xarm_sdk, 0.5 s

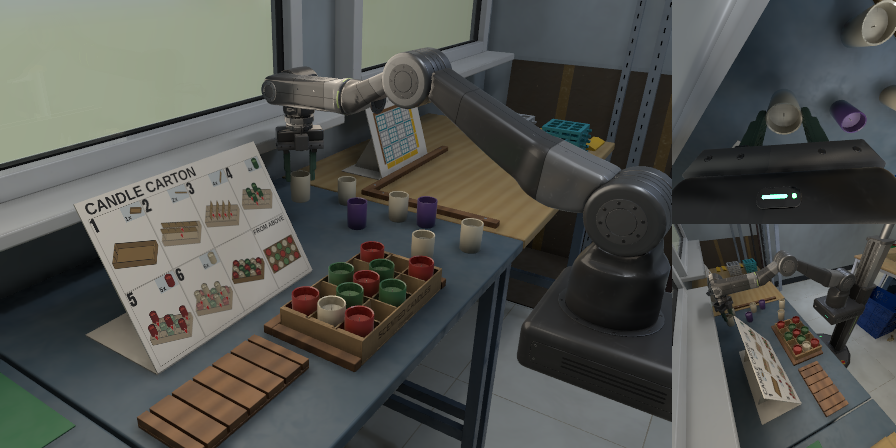R 819 -112 125, 0 0 -100, -69 -72 0, 49. Base. Camera -53 966 625, 53 -74 -41, -81 -58 1
arm.set_servo_cartesian([819.1, -111.6, 124.8, -179.9, 0.0, -44.0])
arm.set_gripper_position(375)
base.move(0.0, 0.0, 0.0)

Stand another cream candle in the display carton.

arm.set_servo_cartesian([733.8, -51.8, 158.0, -180.0, 0.1, -44.0])
arm.set_gripper_position(310)
base.move(-0.1, -0.2, 0.0)
